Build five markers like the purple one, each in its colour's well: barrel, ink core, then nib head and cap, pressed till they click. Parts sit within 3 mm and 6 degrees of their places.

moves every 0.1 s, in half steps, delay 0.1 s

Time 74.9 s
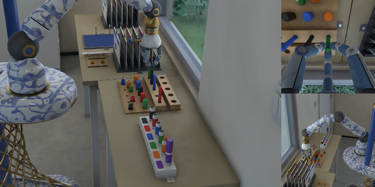C529 R514693657500600499534501594009t500487647i510506647m489506647e448593627

R500466500t500512493i484491489m516491489
R499444498i484492490m515491490
R500424496
R501412481501500502500
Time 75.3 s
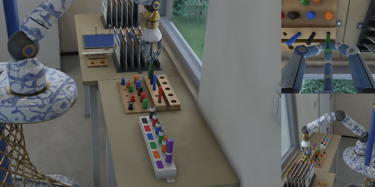C529 R514684657501600499534500594007t500488646i510505646m490506646e446590626

R503412462
R504428435
R504452414
R507474401e487474462
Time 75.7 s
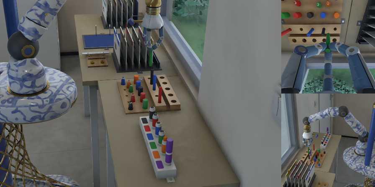C529 R514667646500600500534500594007t500488646i510505646m490506646e442583619

R507490397e490480464
R507498394e494484463
R506500392
R505500393
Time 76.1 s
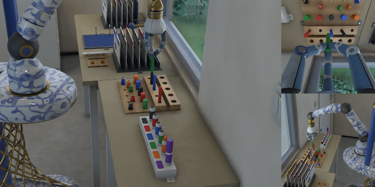C529 R516665623500600500534500594007t500488646i510505646m490506646e439578610

R506498395
R506498395
R506498395500500500500m514490491
R506498395
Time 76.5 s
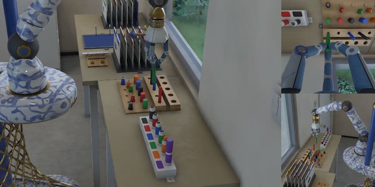C529 R516665599500600500534500594007t500488646i510505646m490506646e439576601

R506500395
R507500394
R507498394
R506500395
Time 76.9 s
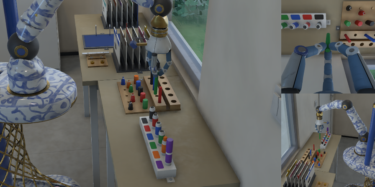C529 R518665572500600500534500594007t500487646i510505646m490506646e442577590

R506500395e521516466
R506498395e522520465
R506498395e523522458
R506500395e525526453
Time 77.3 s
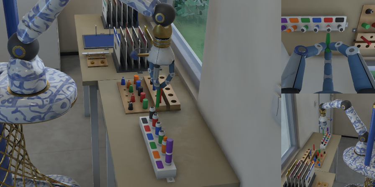C529 R518664552499600500534500594007t500487646i510505646m490506646e446580584

R508502399e525528453
R505514416e523528458
R503526437e519526467
R502530465500500500500e513518482
